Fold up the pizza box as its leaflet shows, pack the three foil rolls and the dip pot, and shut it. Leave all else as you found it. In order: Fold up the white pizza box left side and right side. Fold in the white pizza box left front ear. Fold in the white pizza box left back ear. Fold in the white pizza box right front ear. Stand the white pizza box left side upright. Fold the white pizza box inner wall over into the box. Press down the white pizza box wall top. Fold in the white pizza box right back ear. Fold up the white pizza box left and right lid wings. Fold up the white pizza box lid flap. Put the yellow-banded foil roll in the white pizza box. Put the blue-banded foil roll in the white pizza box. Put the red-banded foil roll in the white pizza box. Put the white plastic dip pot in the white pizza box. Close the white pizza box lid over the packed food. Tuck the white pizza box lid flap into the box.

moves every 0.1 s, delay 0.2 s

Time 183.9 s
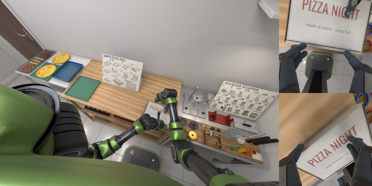C557 R545706349510598484559481421116t500432645i512565647m488565647e553651258 L532702311512593535596499471098t500558646i512443647m488444647e435655252

R549473467510487499500 L504515509
R554474462511486498500 L502518503
R555475461511486498500 L500515501
R556475462511486498500 L499505500
R556476463511485498500 L497487498
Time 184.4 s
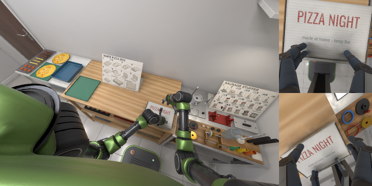C557 R562693339512599498570490429117t500432645i512566646m488566646e555654246 L535705319510593536594503466098t500558646i512443647m488444647e442656256

R556476463511485498500 L494471497m500499500
R553477465510486498500 L487467499
R547479468509488498500 L477472504500500499500t500501500i500499500m500498500
R532486478507492498500 L463477510501500499500
R516493488 L451478516502500498500t500502500i500498500m500498500
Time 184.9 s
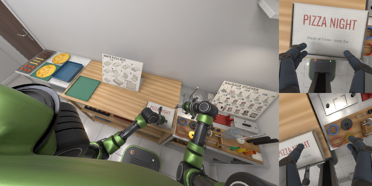C557 R585683325513598517583499444117t500432645i512567646m488566646e556656232 L533698319510593536594503466098t500558646i512443647m488443647e441656255

L443478520502501498500t500501500
L439477521502501498500t500502500i500498500m500498500
L439477521
R500499499 L440477520502500499500t500502500i500498500m500498500
L442478520502500499500
